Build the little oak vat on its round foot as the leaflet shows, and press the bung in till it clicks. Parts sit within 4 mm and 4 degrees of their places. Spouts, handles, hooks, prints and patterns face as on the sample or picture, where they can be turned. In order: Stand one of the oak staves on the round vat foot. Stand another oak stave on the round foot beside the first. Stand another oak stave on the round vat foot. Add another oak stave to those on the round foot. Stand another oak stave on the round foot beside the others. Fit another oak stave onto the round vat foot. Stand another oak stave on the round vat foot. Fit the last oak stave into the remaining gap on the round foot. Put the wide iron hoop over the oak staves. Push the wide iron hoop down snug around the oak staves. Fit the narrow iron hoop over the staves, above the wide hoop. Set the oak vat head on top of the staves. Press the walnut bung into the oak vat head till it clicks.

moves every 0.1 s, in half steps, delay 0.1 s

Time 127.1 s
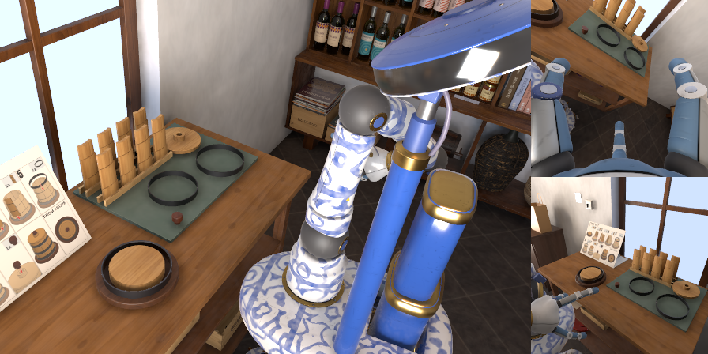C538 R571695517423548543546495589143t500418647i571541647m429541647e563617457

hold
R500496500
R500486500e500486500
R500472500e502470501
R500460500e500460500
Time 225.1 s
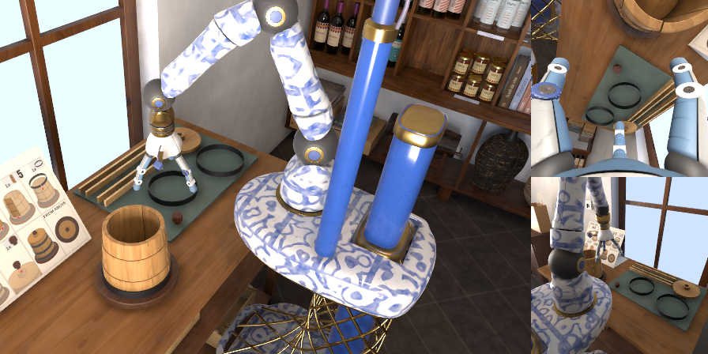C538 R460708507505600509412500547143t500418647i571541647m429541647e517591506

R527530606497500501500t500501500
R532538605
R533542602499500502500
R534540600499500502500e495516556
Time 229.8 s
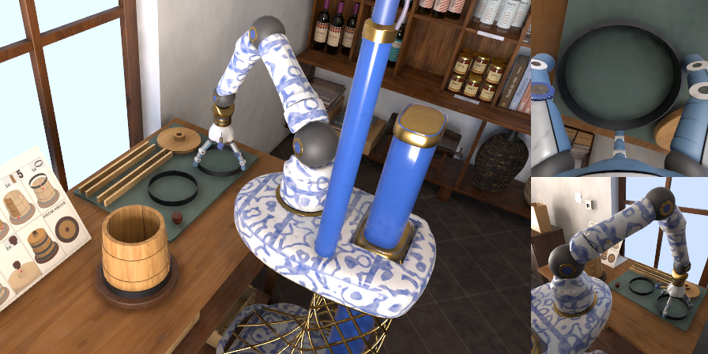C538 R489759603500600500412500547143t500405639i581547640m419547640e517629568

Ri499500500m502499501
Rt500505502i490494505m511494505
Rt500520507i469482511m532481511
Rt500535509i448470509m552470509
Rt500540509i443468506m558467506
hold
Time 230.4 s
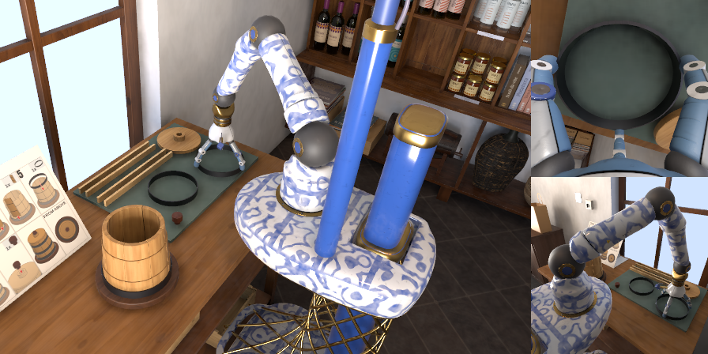C538 R489759603500600500412500547143t500410641i578544642m422544642e517628568

R500498500
R500482500
R499462497
R497442486
R491432471
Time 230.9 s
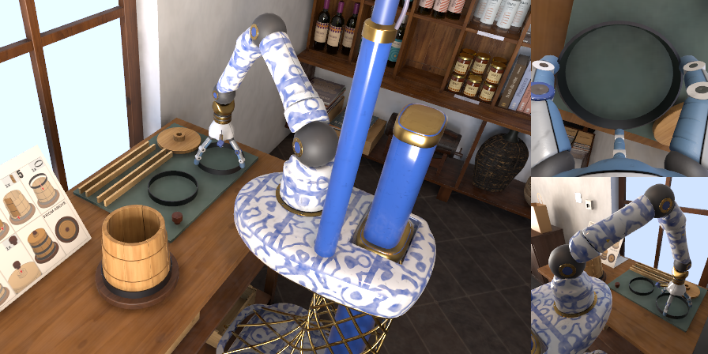C538 R489755602500600500412500547143t500410642i577545642m422545642e518626566

R480434444
R471444417
R467448405
R465448402
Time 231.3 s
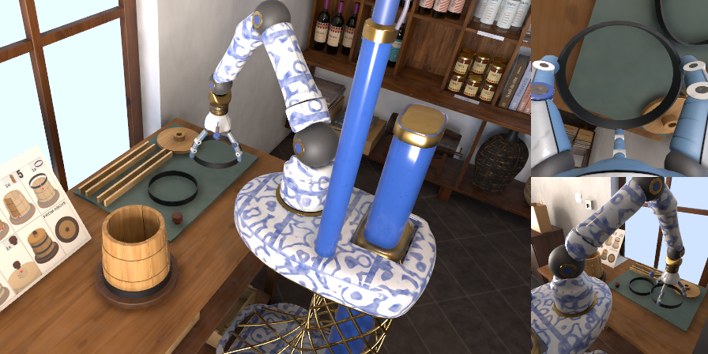C538 R485742591500600501412499547143t500410642i577545642m422545642e518613556

R468448401
R466448400
R467446398
R466448400
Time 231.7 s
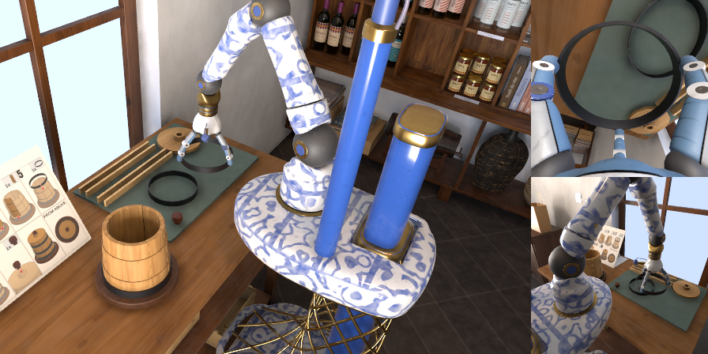C538 R478731569500600501412499547143t500410642i577545642m422545642e516602540

R464448400
R466448400
R466446400
R466448400
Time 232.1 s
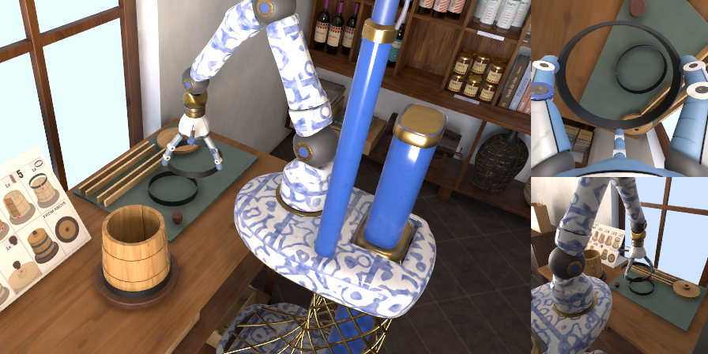C538 R472721550500600501412500547143t500410642i577545642m422545642e518594525

R464452400
R464456400
R464464395
R463472391
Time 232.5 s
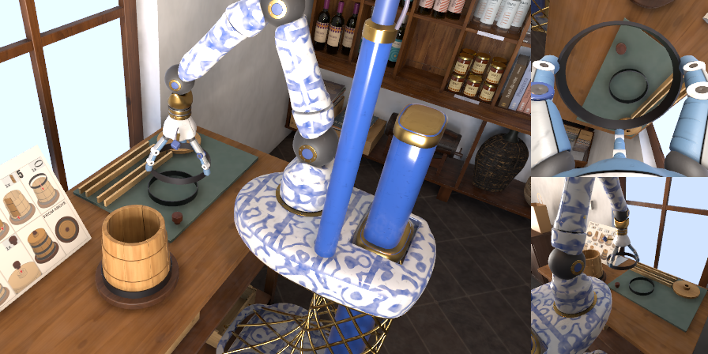C538 R465710529500600501412500547143t500410642i577545642m422545642e522590514

R461484390
R462494388497500501500
R463500391t500538508i443468506m558467506
R462502388
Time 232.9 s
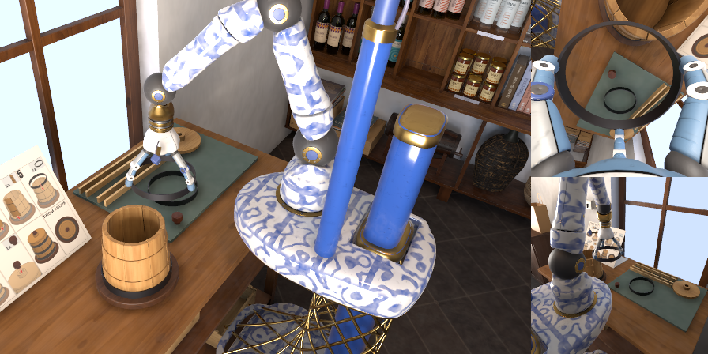C538 R456706502500600501412500547143t500410642i577545642m422545642e518591507

R464504393e457520478
R467504398e458522476
R474504420
R479506441
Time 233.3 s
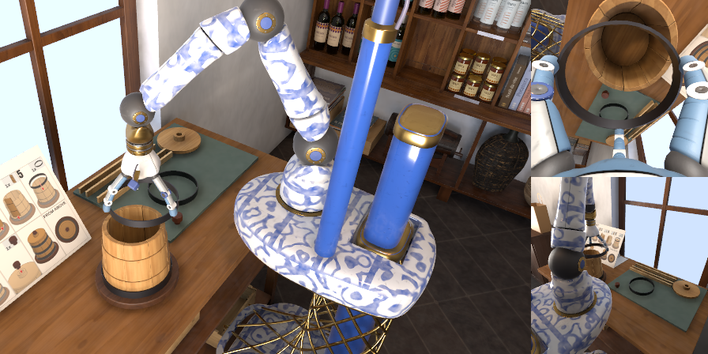C538 R449706481500600501412500547143t500410642i577544642m422544642e509595501

R488504470
R496502488
hold
R500498500
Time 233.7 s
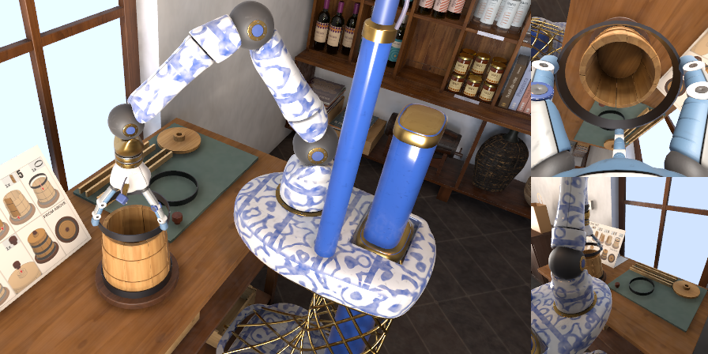C538 R445708470500600500412500547143t500410641i577544642m422544642e505598498

hold
hold
hold
R499518502
R497538501501500498500
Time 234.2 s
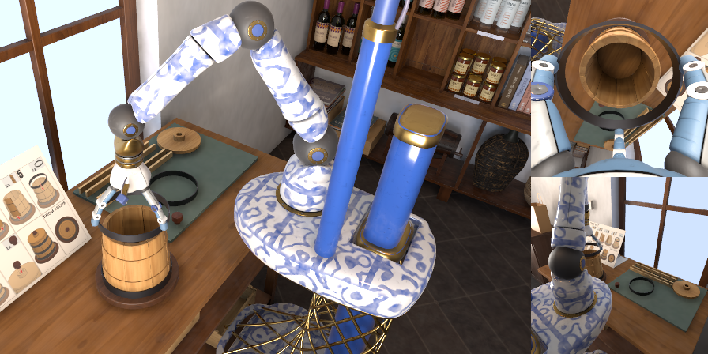C538 R445708470500600500412500547143t500410641i577544642m422544642e505598498

R497554501
R497558501
R500550500t500538508i443468505m559468505
R502538501
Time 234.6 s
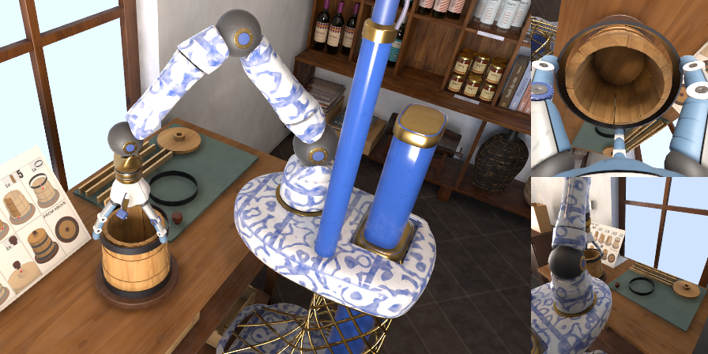C538 R445720470501600501412501547143t500410641i577544642m422544642e499602497

R502528501
R500520500
hold
hold
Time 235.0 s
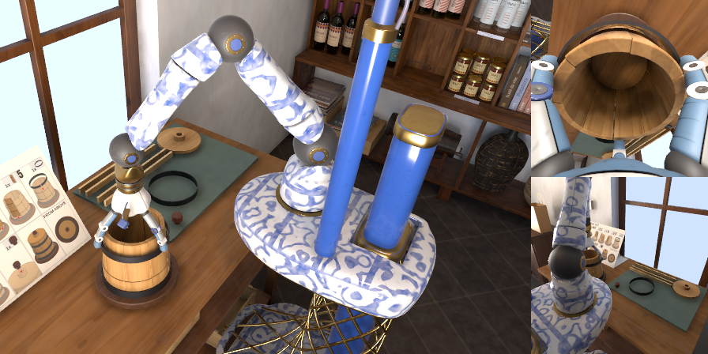C538 R445726470501600500412501547143t500410641i577544642m422544642e496605496

R502498501
hold
R500500500t500523506i462479509m539479509
Rt500509504i486492506m515492506
Rt500499500i501500500m499500500
Rt500499500i501501499m499501499
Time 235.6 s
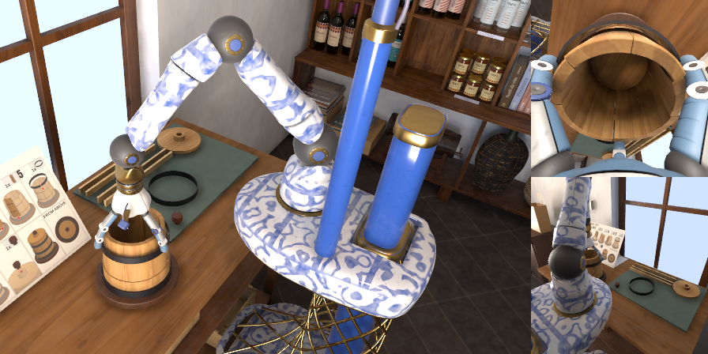C538 R445726470501600500412500547143t500409641i578544642m422544642e495605496

Rt500499499i501501498m499501498
Ri501501498m499501498
Rt500493494i507505494m493504494
Rt500489491i513508491m488508491
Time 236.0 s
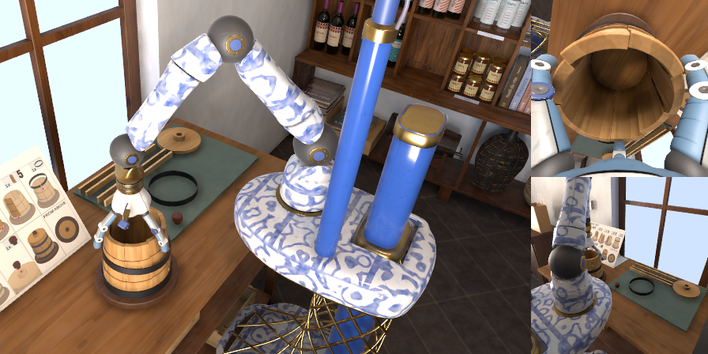C538 R445726470501600500412500547143t500407640i579545640m421545640e495605496

Rt500485488i514509490m486509490
Ri511507492m489507492
Rt500500501i501501499m499501499
R500484500t500511509i491495506m510494507
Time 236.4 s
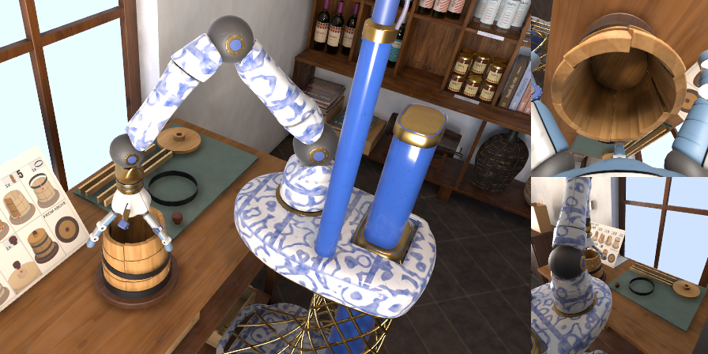C538 R445726470501600500412500547143t500393628i593554631m407554631e495605496

R500464500i489494508m511494508
R501444498t500507505i490494507m509495507
R500428494t500505503i497498502m503498502
R502432484t500501500i498499501m502499501
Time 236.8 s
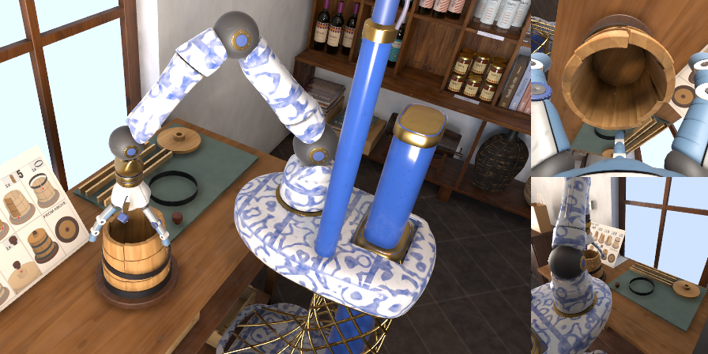C538 R445719470501600500412500547143t500403637i584549637m416548637e499602497

R503446469t500508504i489494506m511493506
R503468469500500500500t500501501i498499502m501499501
R500486483t500505503i492495505m508495505
Rt500496498i504502498m496503498
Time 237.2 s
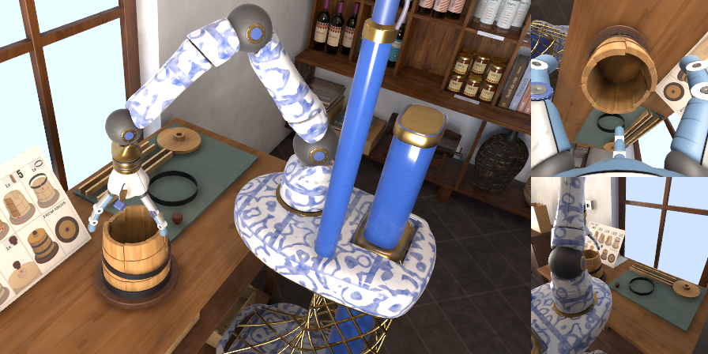C538 R446708465500600500412500547143t500408640i577545641m423544641e505598496

Rt500498500
R500500500t500498499
hold
hold
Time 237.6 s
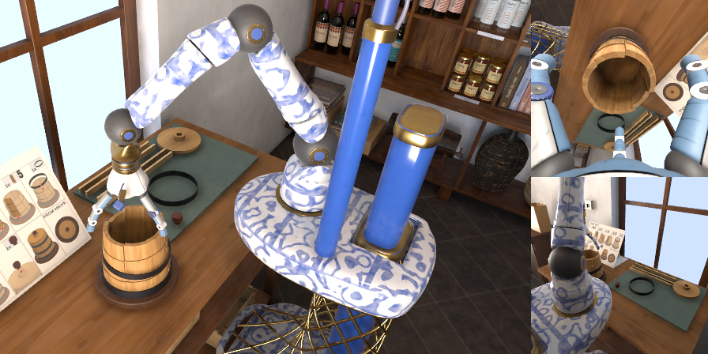C538 R445707464500600500412500547143t500406639i580546640m420546640e505598495

R494502506498500499500t500505504i498499502m503498503
R487502512t500511507i493496506m508495506
R484502513499500497500t500512507i491495507m511494507
R484502515t500511504i489494506m512493505
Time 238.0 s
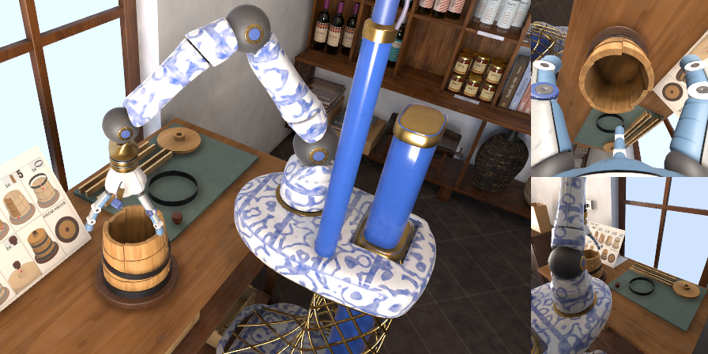C538 R444708465501600500412501547143t500410642i580546641m421546642e504599496

R486504516499500497500t500507501i488493503m511493502
R486504514t500505500i488493501m509494500
R484504513498500499500i490494500m510494500
R486504514499500497500t500503500i490494500m511494500
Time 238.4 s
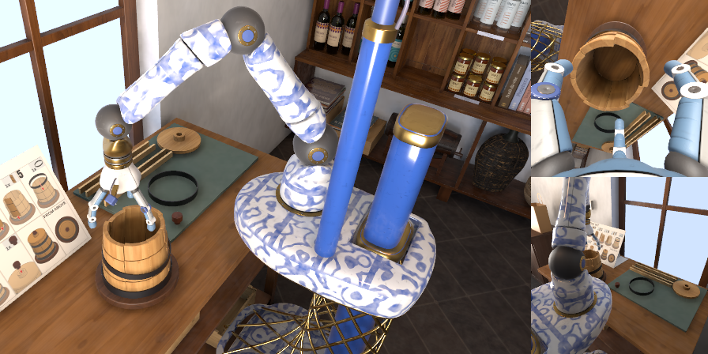C538 R440708469503600499412503547133t500423646i563537647m437536646e501601498

R486502516499500497500t500506500i490494500m511494500
R484502515t500511500i490494500m511494500
R484502513498500499500t500511500i490494500m511494500
R486504514499500497500t500510500i490494500m511494500
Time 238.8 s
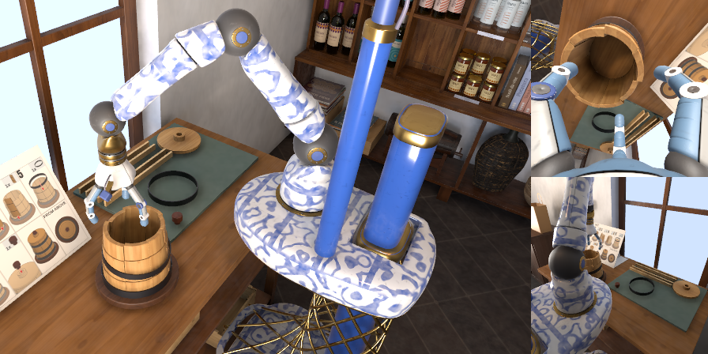C538 R437709472504600498412505547109t500431646i552530647m449529646e498603499

R486504514499500497500t500509500i490494500m511494500
R484504513t500509500i490494500m511494500
R484504515499500497500t500509500i490494500m510494500
R484502515t500510500i490494500m510494500
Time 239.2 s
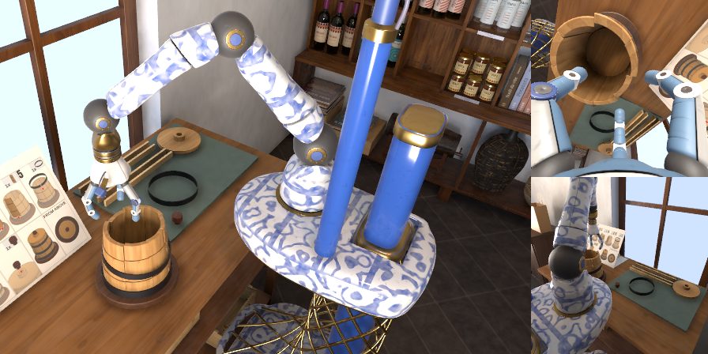C538 R434710475506600497412507547083t500443646i541523647m462522646e496605501

R486502514t500510500i489494500m510494500
R490502511498500499500t500510500i491495500m504497500
R493502508t500512500i495498500m504497500
R494502506t500512500i496498500
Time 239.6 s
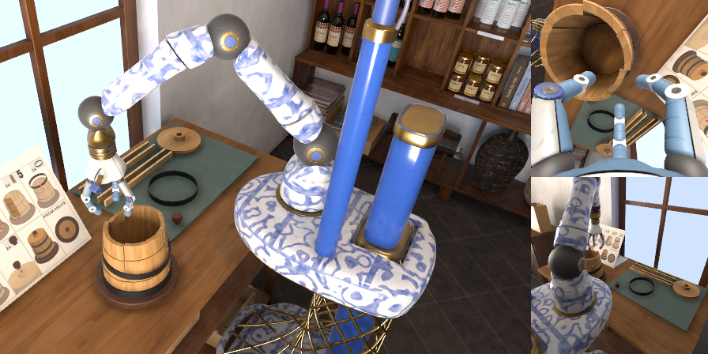C538 R431711477507600496412508547061t500453646i530517647m471517647e493607503

Rt500512500i498499500m502499500
Rt500503499i493496498m506497498
R500500500501500498500t500513496i481489492m520489492
Rt500503500i501500500m500501500
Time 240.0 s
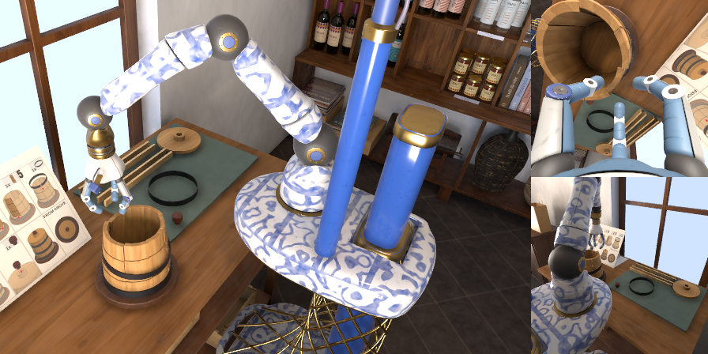C538 R430711478507600495412509547048t500466646i526515646m473515646e493607503

Rt500509498i493496497m507496497
Rt500497502i511506504m489506504
Rt500499501i502501502m498501502
R500510500t500501502i501500503m499500503
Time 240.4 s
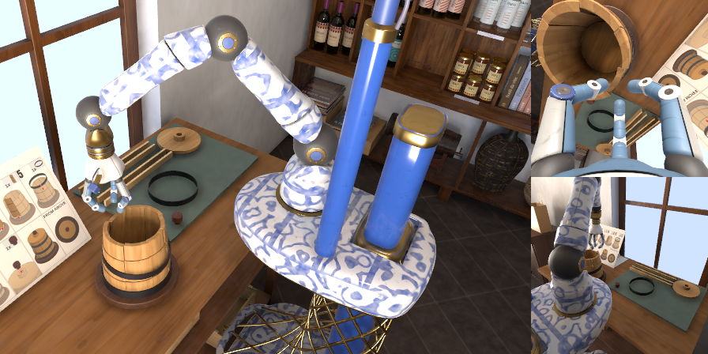C538 R430711478508600496412509547035t500472645i521512645m479512645e492608503

R500522500i498499501m502499501
R499534502t500504500i496498500m503498500
R499540502t500505500i495498500m504498500
R497542503t500505500i496498500m504498500
